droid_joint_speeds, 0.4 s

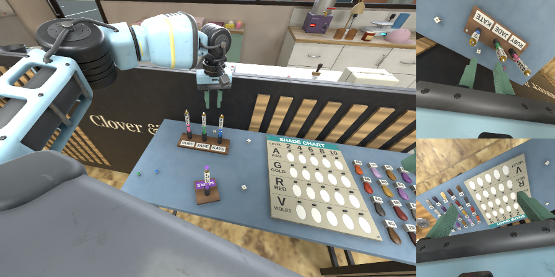R joints 130 58 -83 114 -69 108 -120, 398 -281 1179, 0 0 -100, 0 100 0, 110. L joints 123 26 -107 67 -74 85 -113, 601 198 1052, 0 0 -100, -47 88 0, 31. Torso joints 468. Base. Head 22 47. Camera 146 30 1387, 63 26 -73, 38 -92 0

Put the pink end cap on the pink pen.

[0.00, 0.00, 0.00, 0.00, 0.00, 0.00, 0.00, 0.00, -0.17, 0.20, -0.07, -0.27, -0.06, -0.10, 0.18, 0.72, 0.000, 0.000, 0.000, 0.000, 0.00, 0.00]
